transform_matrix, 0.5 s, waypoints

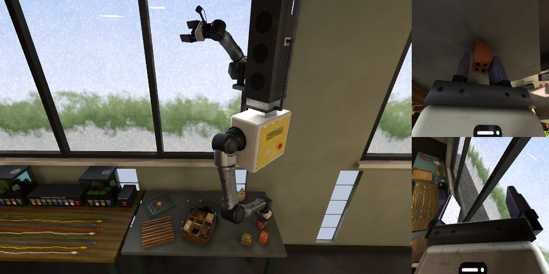R 400 175 1212, 90 44 -1, 36 -72 59, 94. L -73 -44 61, 0 0 -100, -100 -5 0, 39. Base. Camera -566 891 1189, 67 -59 -44, -66 -75 0
right matrix: -0.253 0.364 0.896 0.400 0.536 -0.718 0.443 0.175 0.805 0.593 -0.013 1.212; gripper: 0.094
left matrix: 0.051 -0.999 0.002 -0.073 -0.999 -0.051 -0.004 -0.044 0.004 -0.002 -1.000 0.061; gripper: 0.039
base: 0.000 0.000 0.000

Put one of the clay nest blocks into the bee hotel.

left matrix: 0.052 -0.999 0.002 -0.073 -0.999 -0.052 -0.004 -0.044 0.004 -0.001 -1.000 0.065; gripper: 0.000
